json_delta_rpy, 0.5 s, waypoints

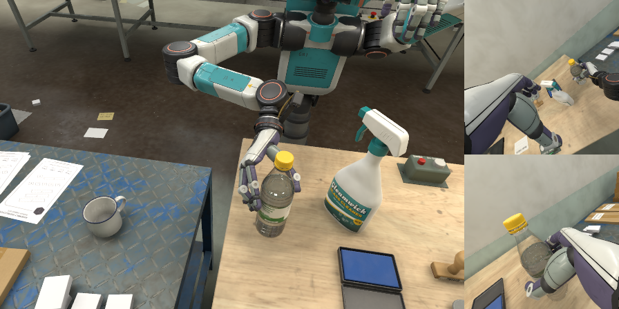R 729 -108 1011, 70 54 -47, 61 -79 0, 76, tips 15 2 122, 21 96 121, 4 91 123, -12 94 120, -28 95 102. L 507 58 1276, 0 0 -100, -100 0 0, 93, tips 15 10 122, 21 -103 119, 4 -105 123, -13 -106 119, -28 -102 98. Camera 1096 -157 1467, -71 -8 -70, -14 99 3

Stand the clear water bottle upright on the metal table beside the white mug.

{"right": {"position": {"x": 0.8, "y": -1.4, "z": -0.7}, "rotation": {"roll": 0.0, "pitch": 0.1, "yaw": -0.4}, "grip": 0.67, "thumb": {"thumb_x": 0.0, "thumb_y": 5.3, "thumb_z": 0.0}, "index": {"index_x": -0.1, "index_y": -9.1, "index_z": 1.9}, "middle": {"middle_x": 0.0, "middle_y": -9.6, "middle_z": 0.0}, "ring": {"ring_x": 0.0, "ring_y": -5.9, "ring_z": 0.0}, "little": {"little_x": -0.1, "little_y": -8.0, "little_z": 2.7}}, "left": {"position": {"x": 1.4, "y": -1.4, "z": -0.4}}}
